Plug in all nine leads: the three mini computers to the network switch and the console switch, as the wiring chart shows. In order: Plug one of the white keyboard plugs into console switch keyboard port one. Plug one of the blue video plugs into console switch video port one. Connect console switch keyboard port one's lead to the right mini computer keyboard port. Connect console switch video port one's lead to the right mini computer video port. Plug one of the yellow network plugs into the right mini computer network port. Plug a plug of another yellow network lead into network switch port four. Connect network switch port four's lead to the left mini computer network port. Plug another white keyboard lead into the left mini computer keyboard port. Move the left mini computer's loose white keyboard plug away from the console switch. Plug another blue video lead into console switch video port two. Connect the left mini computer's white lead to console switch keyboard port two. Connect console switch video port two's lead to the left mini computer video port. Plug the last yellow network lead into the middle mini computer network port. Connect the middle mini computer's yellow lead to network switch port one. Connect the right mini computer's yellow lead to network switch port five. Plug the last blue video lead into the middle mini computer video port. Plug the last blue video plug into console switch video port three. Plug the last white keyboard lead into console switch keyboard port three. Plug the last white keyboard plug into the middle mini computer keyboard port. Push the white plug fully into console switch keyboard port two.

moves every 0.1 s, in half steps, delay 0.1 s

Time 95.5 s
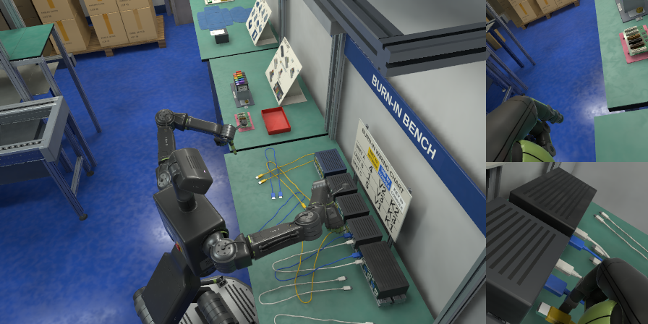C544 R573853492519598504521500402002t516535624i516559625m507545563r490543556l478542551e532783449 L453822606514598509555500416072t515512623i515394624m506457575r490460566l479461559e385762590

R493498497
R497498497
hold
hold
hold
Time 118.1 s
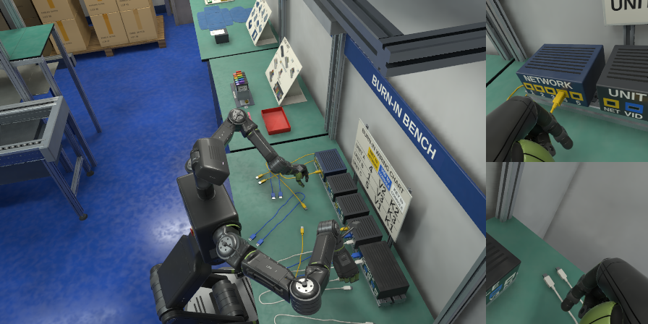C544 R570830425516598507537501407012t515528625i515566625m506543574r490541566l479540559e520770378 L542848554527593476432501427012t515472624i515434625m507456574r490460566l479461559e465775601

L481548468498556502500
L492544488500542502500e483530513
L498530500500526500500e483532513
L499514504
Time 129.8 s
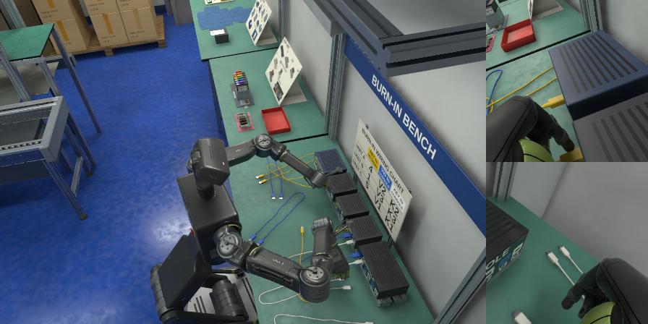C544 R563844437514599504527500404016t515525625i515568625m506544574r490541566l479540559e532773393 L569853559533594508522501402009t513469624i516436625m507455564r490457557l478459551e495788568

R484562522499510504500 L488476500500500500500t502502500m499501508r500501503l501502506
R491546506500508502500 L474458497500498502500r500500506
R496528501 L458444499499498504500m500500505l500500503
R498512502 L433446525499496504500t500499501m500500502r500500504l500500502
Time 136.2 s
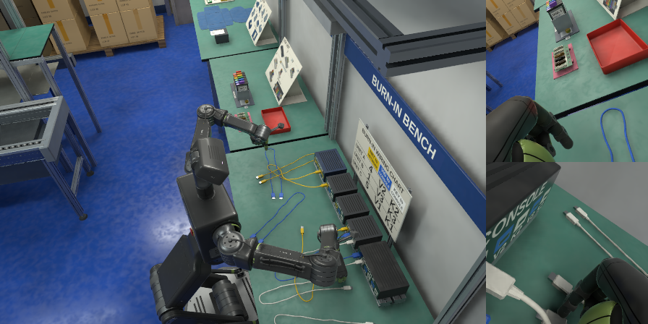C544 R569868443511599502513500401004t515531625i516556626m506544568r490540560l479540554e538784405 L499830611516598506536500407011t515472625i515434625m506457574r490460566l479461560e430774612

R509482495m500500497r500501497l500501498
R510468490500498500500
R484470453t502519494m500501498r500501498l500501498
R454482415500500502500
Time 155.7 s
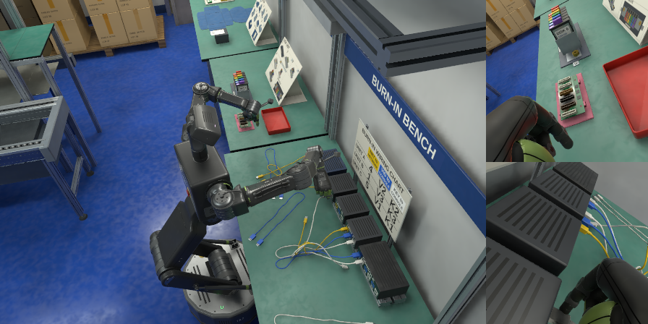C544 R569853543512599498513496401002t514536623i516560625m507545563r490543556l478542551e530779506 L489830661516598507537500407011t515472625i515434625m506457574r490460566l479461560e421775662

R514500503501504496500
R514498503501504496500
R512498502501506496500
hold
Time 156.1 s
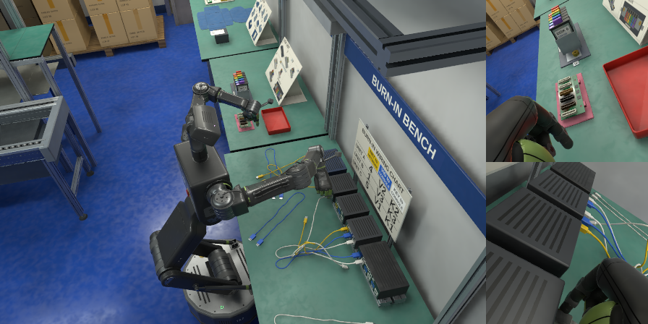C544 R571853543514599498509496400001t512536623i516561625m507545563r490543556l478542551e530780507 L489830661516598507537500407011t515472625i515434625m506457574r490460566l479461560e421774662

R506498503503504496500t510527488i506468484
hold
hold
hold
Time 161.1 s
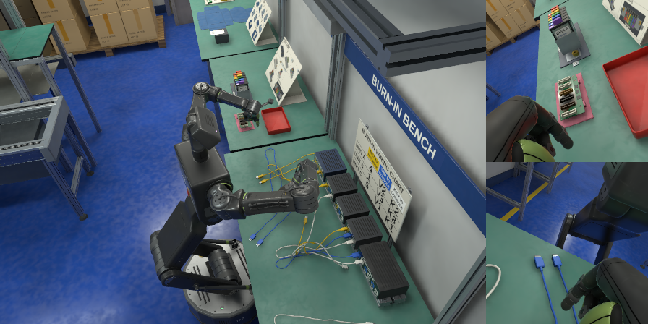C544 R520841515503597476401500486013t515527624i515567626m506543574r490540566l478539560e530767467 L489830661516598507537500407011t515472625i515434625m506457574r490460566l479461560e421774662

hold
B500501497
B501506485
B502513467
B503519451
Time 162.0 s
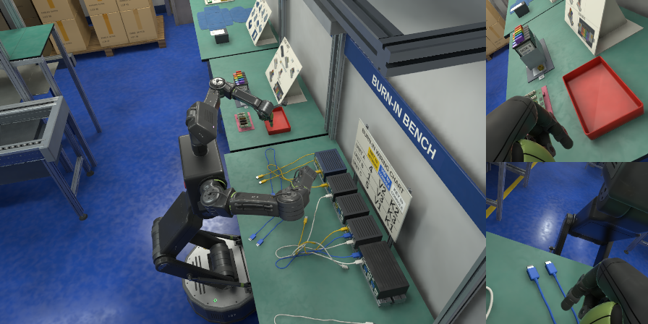C544 R514841508498597476400500506013t515527624i515567626m506543574r490540566l478539560e514767458 L513830658517599503517500402011t515472625i515434625m506457574r490460566l479461560e446774671

hold
hold
hold
hold
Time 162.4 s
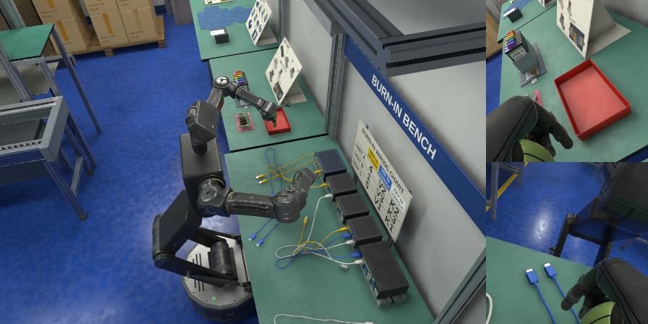C544 R513841507498597476400500507013t515527624i515567626m506543574r490540566l478539560e513767458 L514829656517598503516500401011t515472625i515434625m506457574r490460566l479461560e448774672

hold
R484504494500510500500 L498498500
R464512486498524500500
R436524474496544500500
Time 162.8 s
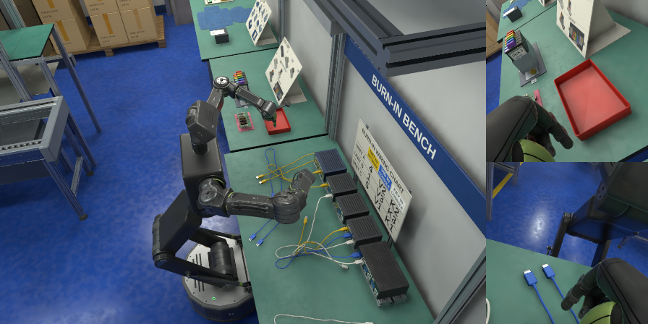C544 R509842506496597476401500515013t515527624i515567626m506543574r490540566l478539560e512767455 L514830657517599503516500401011t515472625i515434625m506457574r490460566l479461560e447774672

R414536467496562500500e457528416
R420550471496568502500e451548410
R442558478496564504500e451566418
R470550488496546504500e466556446
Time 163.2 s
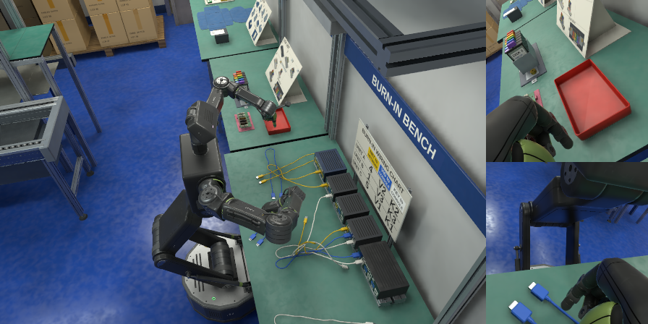C544 R495851501485596476416500554013t515527624i515567626m506543574r490540566l478539560e504773441 L514829656517598503516500401011t515472625i515434625m506457574r490460566l479461560e447775672

R490534496498528502500e484528478
R500518500500512500500
hold
hold
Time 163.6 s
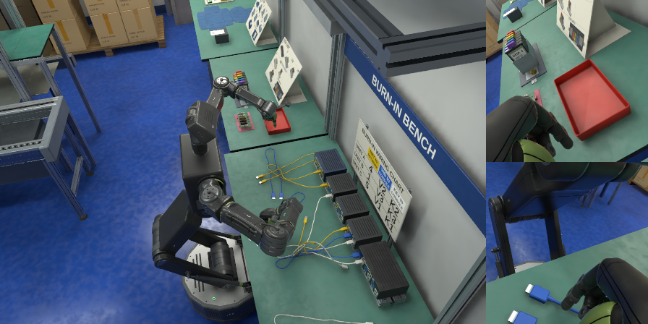C544 R493858501480595478427500568013t515527624i515567626m506543574r490540566l478539560e500780434 L514830657517598503516500401011t515472625i515434625m506457574r490460566l479461560e448774672

hold
R510496490502490498500t500498500i499501500
R526494478502478498500
R548492462502458498500i500501500
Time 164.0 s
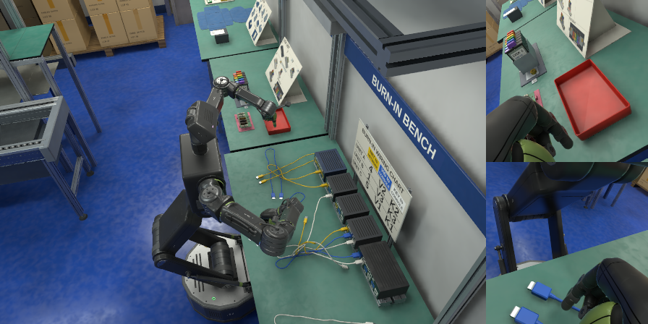C544 R495857498482596478422500562014t515526624i515567626m506543574r490540566l478539560e500780434 L514829657517598503516500401011t515472625i515434625m506457574r490460566l479461560e447774672

R566490448504440498500
R576490439506430498500
R582488435506426498500
R582488433504426498500e518486526
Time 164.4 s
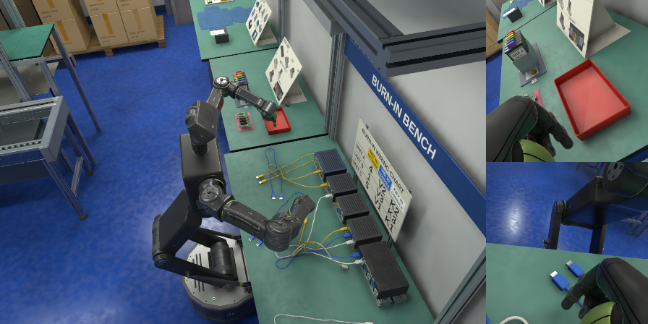C544 R509856488494597476403500525015t515525624i515568626m506543574r490540566l478539560e503779438 L514830657517598503516500401011t515472625i515434625m506457574r490460566l479461560e448774672

R583488431504426500500e514484522
R583488431504424500500e510488516
R584486433506424500500e504488508
R583486431504426502500
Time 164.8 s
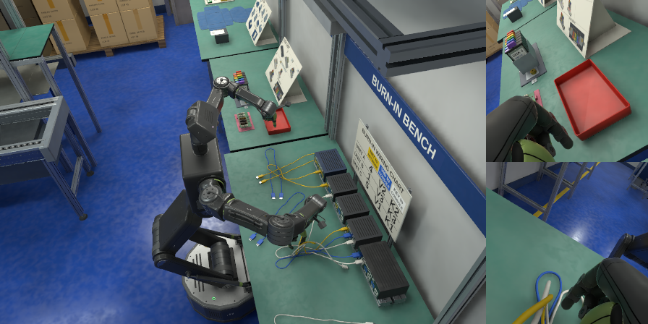C544 R531853472507598482407500464015t515525624i515568626m506543574r490540566l478539560e506776442 L514829657517598503516500401011t515472625i515434625m506457574r490460566l479461560e447774672

R585488429504424502500
R585488431504424502500
R586488431504426502500
R587488429502424504500
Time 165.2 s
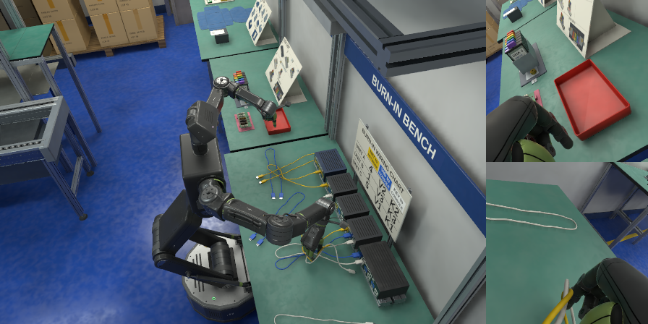C544 R550851457512599492440501420015t515526624i515568626m506543574r490540566l478539560e504775440 L514830657517598503516500401011t515472625i515434625m506457574r490460566l479461560e447774672

R582492433502426504500
R566510446500428504500e484518476
R546530462500434504500i499501500e480534470
R522536480500452502500e484532476
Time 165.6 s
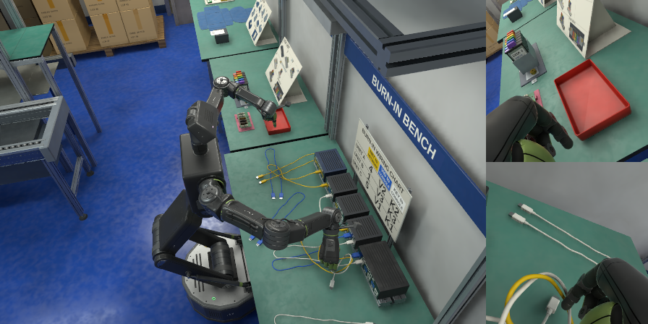C544 R564853446510599499488500401015t515526624i515568626m506543574r490540566l478539560e501778435 L514829657517598503516500401011t515472625i515434625m506457574r490460566l479461560e447774672

R506530492500470500500e490518486
R500518500500484498500e494504494
Re498502498
hold
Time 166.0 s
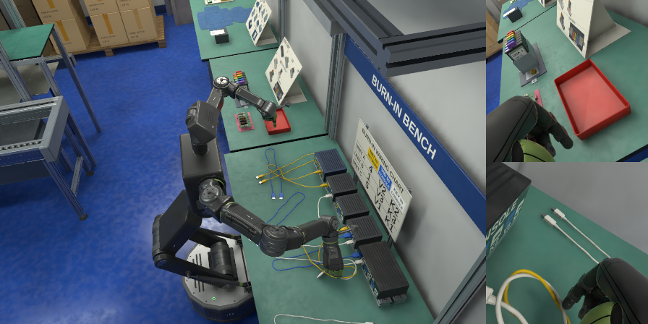C544 R565858445510599501502500400015t515526624i515568626m506543574r490540566l478539560e499780433 L514830656517599503516500401011t515472625i515434625m506457574r490460566l479461560e447774672

hold
hold
R498490500
R498480500
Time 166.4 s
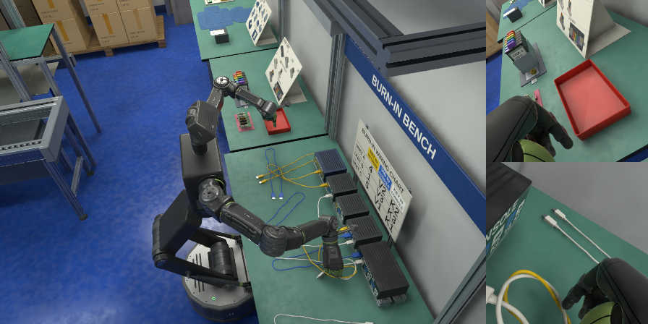C544 R565857445510599500502500400015t515526624i515568626m506543574r490540566l478539560e499780433 L514830656517598503516500401011t515472625i515434625m506457574r490460566l479461560e447774672

R498468500
R492458500
R470456498500494496500
R440466496502486490500
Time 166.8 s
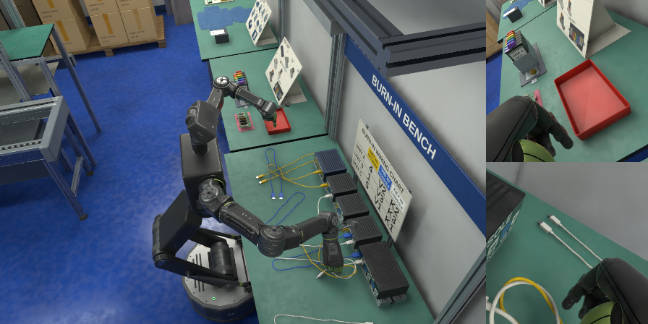C544 R564851445511599500503500400015t515526624i515568626m506543574r490540566l478539560e498778432 L514830656517598503516500401011t515472625i515434625m506457574r490460566l479461560e447774672

R408486493502478484500
R392506493504474482500
R416530495504476484500
R458544498504480486500e442538468
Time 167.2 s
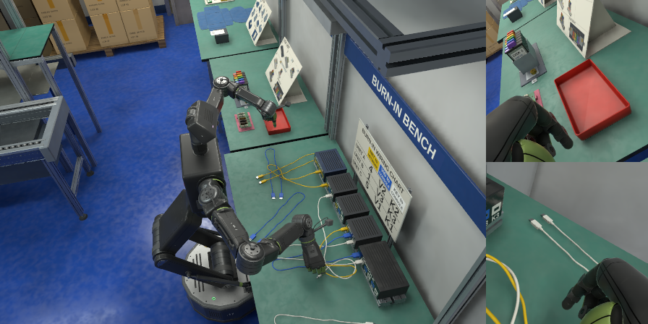C544 R545849444522597505519500402015t515526624i515568626m506543574r490540566l478539560e478781418 L514829656517598503516500401011t515472625i515434625m506457574r490460566l479461560e447774672

R484542500502486490500
R494528500502492496500
hold
R498502500
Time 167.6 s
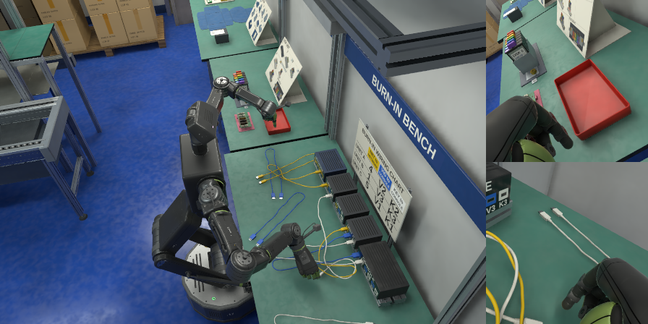C544 R542857444528596508528500404015t515526624i515568626m506543574r490540566l478539560e470786414 L514829656517598503516500401011t515472625i515434625m506457574r490460566l479461560e448775672

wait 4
R500496500500500498500
hold
hold
R498498502
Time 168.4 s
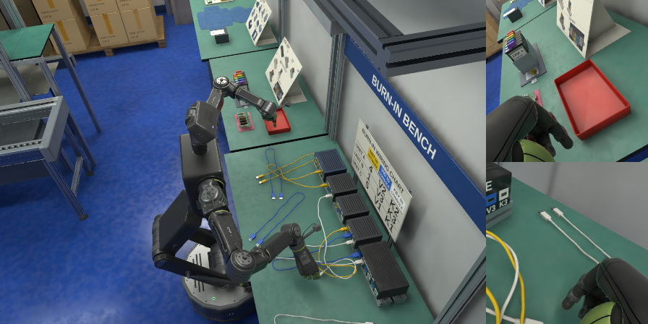C544 R542857444528596508528500404015t515526624i515568626m506543574r490540566l478539560e470786414 L514829656517598503516500401011t515472625i515434625m506457574r490460566l479461560e448775672

hold
hold
hold
R498498502 B500499500
R498498504 B500498500
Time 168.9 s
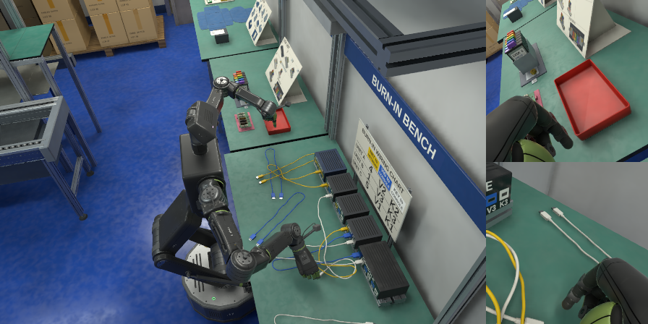C544 R542857444528596508528500404015t515526624i515568626m506543574r490540566l478539560e470786414 L514830656517598503516500401011t515472625i515434625m506457574r490460566l479461560e448775672

R498498506 B500496500
R498498508 B500495500
R498498510 B499494500
R496498514 B499494500
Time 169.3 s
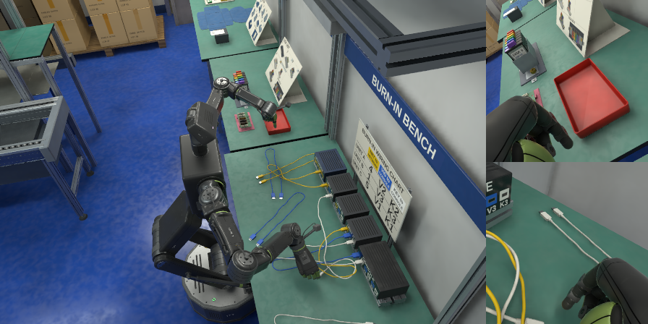C544 R543857444528596508528500404015t515526624i515568626m506543574r490540566l478539560e471786413 L514829655517598503516500401011t515472625i515434625m506457574r490460566l479461560e448775670

R496498516 B499493500
R496498518 B500491500
R496498520 B500490500
R498500520 B499489500
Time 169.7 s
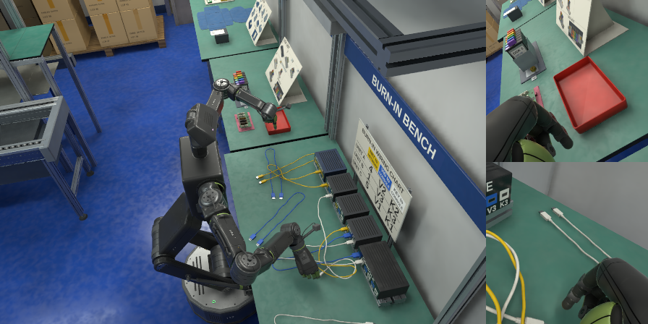C544 R542857444528596508528500404015t515526624i515568626m506543574r490540566l478539560e475786410 L515830651517598503516500401011t515472625i515434625m506457574r490460566l479461560e448775666

R496498522 B499488500
R494498524 B499488500
R496498526 B499487500
R496498528 B499486500
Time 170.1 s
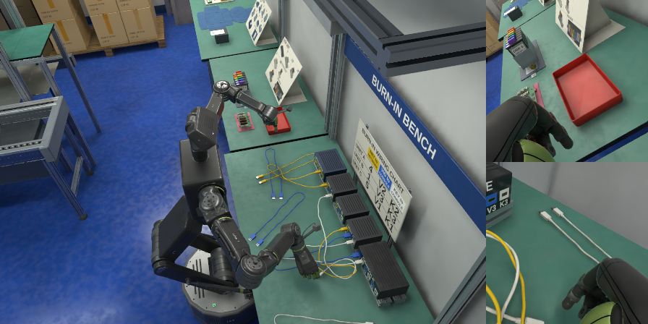C544 R542857444528596508528500404015t515526624i515568626m506543574r490540566l478539560e479785408 L515829646517598503516500401011t515472625i515434625m506457574r490460566l479461560e448775662

R496498528 B499486501
R496498528 B499485500
R494498530 B499484500
R494498532 B499484500
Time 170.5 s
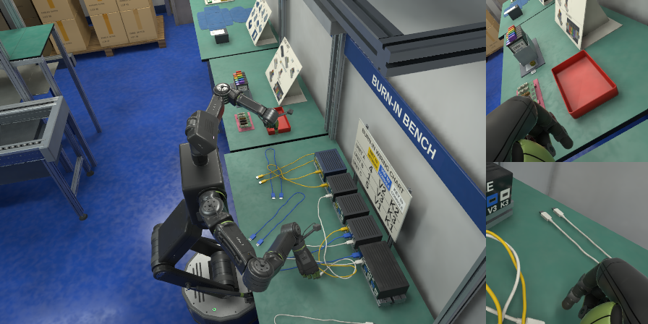C544 R542857444528596508528500404015t515526624i515568626m506543574r490540566l478539560e486785403 L516830639517598503516500401011t515472625i515434625m506457574r490460566l479461560e449775654

R496498532 B499484501
R496496534 B499483500
R494498534 B498483500
R494500532 B498484500
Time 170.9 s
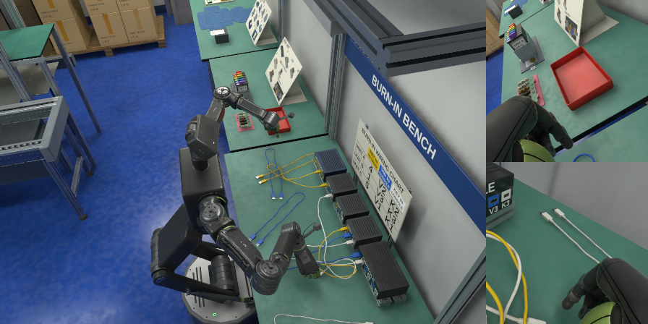C544 R543857445528596508528500404015t515526624i515568626m506543574r490540566l478539560e491785401 L516830633517598503516500401011t515472625i515434625m506457574r490460566l479461560e449775649

R494498534 B499483500
R496496534 B499483500
R496498532 B499483500
R496500532 B499483501
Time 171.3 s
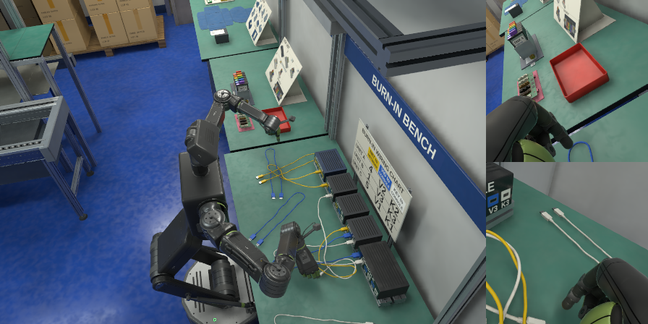C544 R543857445528596509528500404015t515526624i515568626m506543574r490540566l478539560e498785399 L517830625517598503516500401011t515472625i515434625m506457574r490460566l479461560e450775642

R494498532 B499484501
R496498532 B499484500
R496498530 B499484500
R496498530 B499484500
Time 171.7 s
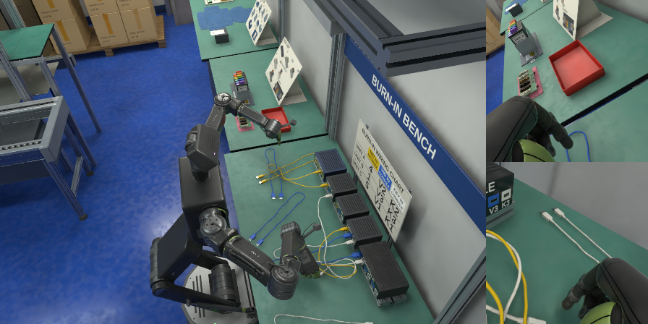C544 R543857445528596509528500404015t515526624i515568626m506543574r490540566l478539560e506786397 L517830618517598503516500401011t515472625i515434625m506457574r490460566l479461560e451775633

R494498528 B499485500
R496498526 B499486500
R496498526 B499487500
R496498526 B499488500
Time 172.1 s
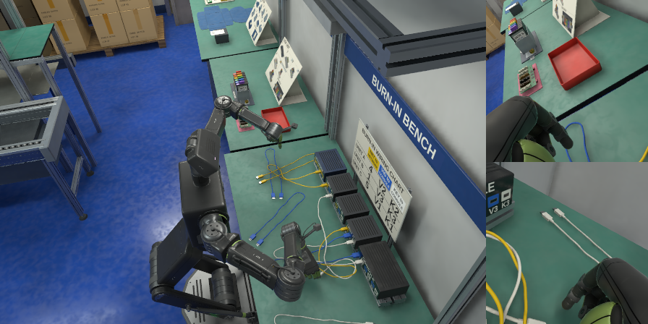C544 R543857445528596509528501404015t515526624i515568626m506543574r490540566l478539560e509786396 L518829612517598503516500401011t515472625i515434625m506457574r490460566l479461560e451775628

R496498524 B499488500
R496498522 B499489500
R496498518 B499490500
R496498516 B499491500
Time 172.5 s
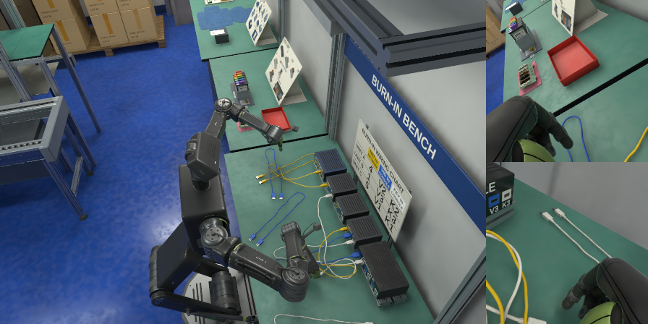C544 R543857445528596509528501404015t515526624i515568626m506543574r490540566l478539560e514787395 L518829606517598503516500401011t515472625i515434625m506457574r490460566l479461560e452775622

R496498516 B499492501
R498498514 B500493501
R498498512 B500494500
R498498508 B500495500
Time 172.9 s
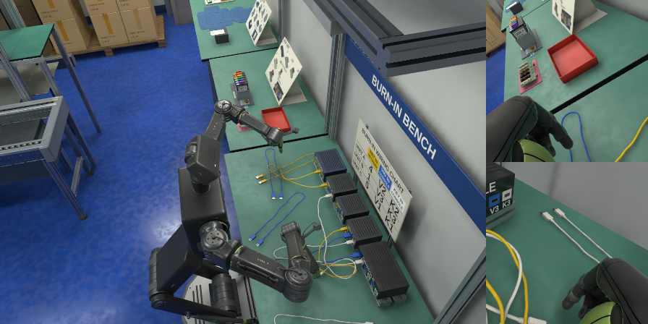C544 R543857445528596509528500404015t515526624i515568626m506543574r490540566l478539560e516787395 L518829604517598503517500401011t515472625i515434625m506457574r490460566l479461560e452775619

R498498506 B499496500
R498498504 B500497500
R496498502
hold
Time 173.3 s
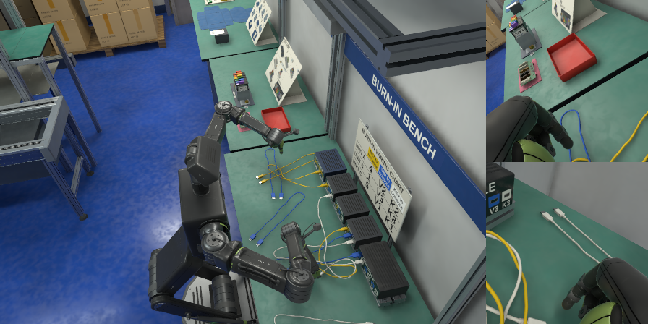C544 R543857445528596509528501404015t515526624i515568626m506543574r490540566l478539560e517788395 L518829602517598503517500401011t515472625i515434625m506457574r490460566l479461560e452775617

hold
hold
hold
hold
R500502498502492494500t500501500i500498500
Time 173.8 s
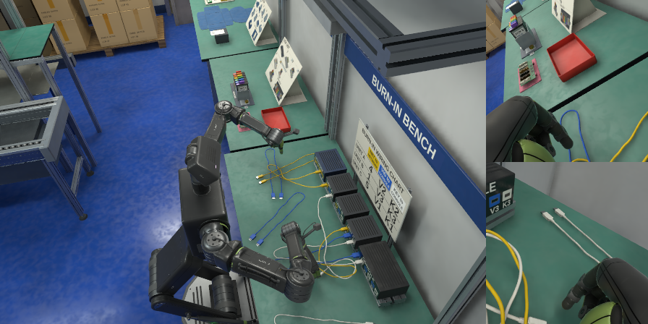C544 R543857445528596509528501404015t515526624i515568626m506543574r490540566l478539560e517788395 L519830602517598503517500401011t515472625i515434625m506457574r490460566l479461560e452775617

R502508496504484488500t501509498i502490498m500500499r500500499l501500499
R506516494508472480500t500503500i500497500m500500501r499500500l501500500
R508522494512462474500t501511498i501489497m500501499r500500499l500500499
R508522496512466478500t500498501i499503501m500501501r500500501l500500501
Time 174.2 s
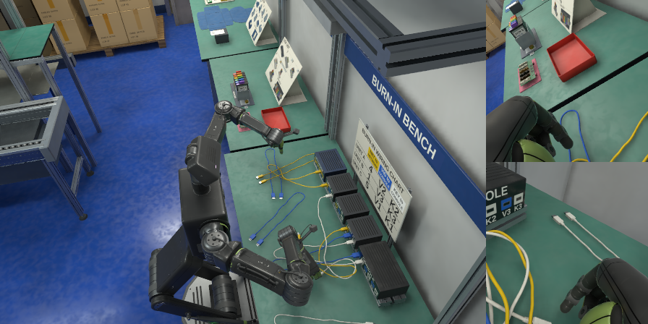C544 R544859445535593515540500408007t515531623i516562625m506543573r490540566l479539559e515788391 L519830602517598503517500401011t515472625i515434625m506457574r490460566l479461560e452775617

R506520500508478486500
R508518502504490492500m500500501
R508516504
R506516504
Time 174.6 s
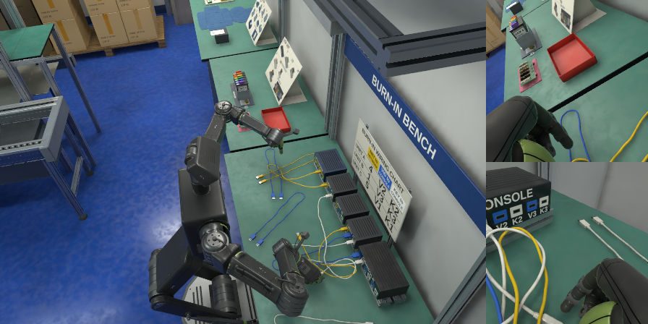C544 R546863445542587527555500417009t515530624i515564625m506544574r490540567l479539560e511791386 L519829602517598503517500401011t515472625i515434625m506457574r490460566l479461560e452775617

R506512504r500500499
R504508502
R500506500
hold
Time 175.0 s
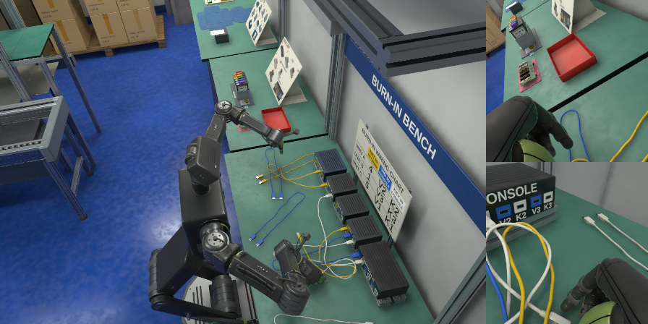C544 R548866446542587527555500417010t515529624i515564626m506544574r490540566l479539560e512793387 L519830602517598503517500401011t515472625i515434625m506457574r490460566l479461560e452775617

hold
R500498500
hold
Rt500505500i501494500
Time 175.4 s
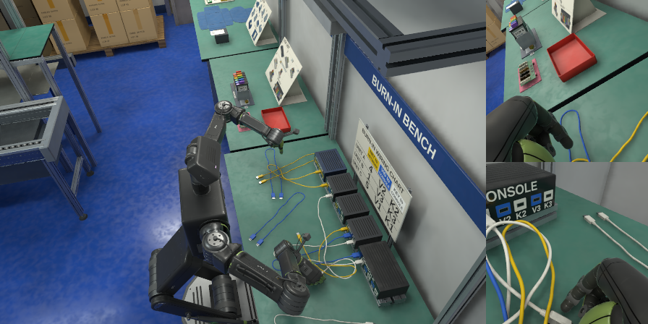C544 R548867446542587527555500417010t515529624i515564626m506544574r490540566l479539560e512793387 L519830602517598503517500401011t515472625i515434625m506457574r490460566l479461560e452775617

hold
Ri501494500
Rt500504500i501494500
Rt500504500i500494500
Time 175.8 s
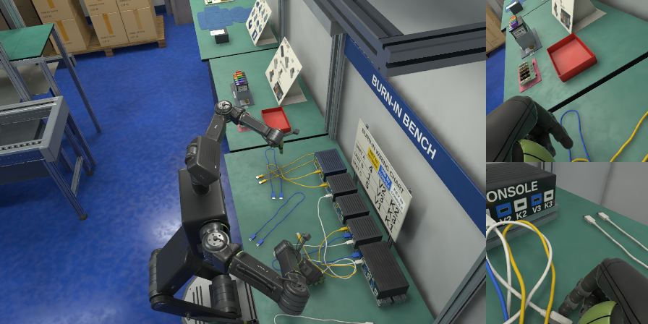C544 R548867446542587527555500417003t515534624i516558626m506544574r490540566l479539560e512793387 L519830602517598503517500401011t515472625i515434625m506457574r490460566l479461560e452775617

Rt500504500i500494500
Rt500503499i500495498l500500499
Rt501510496i502489495m500500498r500501498l500500498
Rt501517493i503483492m500500497r500500497l501500497
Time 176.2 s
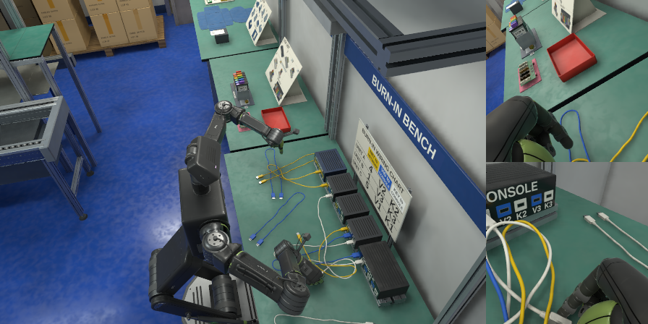C544 R548867446542587527555500417000t515535625i516555626m506544574r490540566l479539560e512793387 L519830602517598503517500401011t515472625i515434625m506457574r490460566l479461560e452775617

Rt502519493i503483492m500500497r500500497
Ri503483493m500500497r500500497l501501497
Rm500500497r500500497
Rm500500497r500500497l500500498
Rm500500497r500500497l500500498
